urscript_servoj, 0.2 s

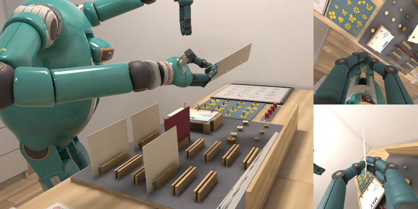R joints 0 72 -2 120 139 -4 63, 490 -300 241, 84 54 -4, 37 -62 -69, 0, tips 0 -7 144, 12 7 146, -12 6 146. L joints 113 31 -66 74 -77 104 -21, 468 -18 336, 0 0 -100, -1 -100 0, 0, tips 0 5 145, 12 -3 146, -12 -3 146. Torso joints 478. Base. Camera 312 -1148 375, 3 96 -26, 100 -4 -5
servoj([-0.0074, 1.2486, -0.0390, 2.1030, 2.4238, -0.0628, 1.1020]) # right
rq_move(255) # right
set_thumb([0.000, -0.007, 0.144]) # right
set_index([0.012, 0.007, 0.146]) # right
set_middle([-0.012, 0.006, 0.146]) # right
servoj([1.9726, 0.5393, -1.1537, 1.2895, -1.3430, 1.8113, -0.3634]) # left
rq_move(255) # left
set_thumb([0.000, 0.005, 0.145]) # left
set_index([0.012, -0.003, 0.146]) # left
set_middle([-0.012, -0.003, 0.146]) # left
set_torso([0.478])
set_base([0.000, 0.000, 0.0000])

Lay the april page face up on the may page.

servoj([0.0787, 1.2300, -0.2696, 2.2613, 2.4749, 0.3279, 1.1322]) # right
set_thumb([0.000, 0.004, 0.139]) # right
set_index([0.012, -0.001, 0.142]) # right
set_middle([-0.012, -0.003, 0.142]) # right
set_thumb([0.000, 0.004, 0.144]) # left
set_index([0.012, -0.002, 0.146]) # left
set_middle([-0.012, -0.002, 0.146]) # left
